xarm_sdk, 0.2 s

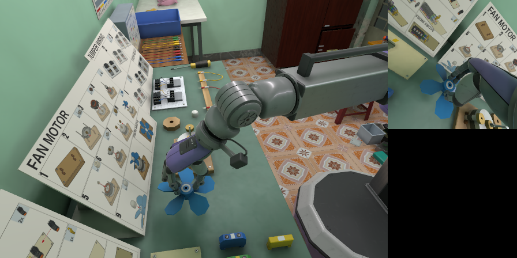R 835 206 94, 0 0 -100, 100 1 0, 27, tips 15 27 122, 23 69 123, 6 68 122, -8 29 67, -17 31 59. Base. Camera 816 528 538, -2 -76 -65, -99 9 -7
arm.set_servo_cartesian([835.3, 206.1, 94.4, -180.0, 0.0, 90.3])
arm.set_gripper_position(244)
arm.move_thumb(15.3, 26.7, 121.9)
arm.move_index(23.5, 69.0, 123.2)
arm.move_middle(5.8, 67.8, 122.4)
arm.move_ring(-7.6, 28.6, 67.0)
arm.move_little(-16.7, 30.5, 59.3)
base.move(0.0, 0.0, 0.0)

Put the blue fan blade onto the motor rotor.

arm.set_servo_cartesian([831.2, 170.3, 129.1, -179.9, 0.0, 90.8])
arm.set_gripper_position(106)
arm.move_thumb(15.5, 34.2, 120.5)
arm.move_index(22.7, 64.4, 122.2)
arm.move_middle(5.8, 65.4, 121.3)
arm.move_ring(-7.8, 28.7, 65.4)
arm.move_little(-15.8, 31.4, 59.7)
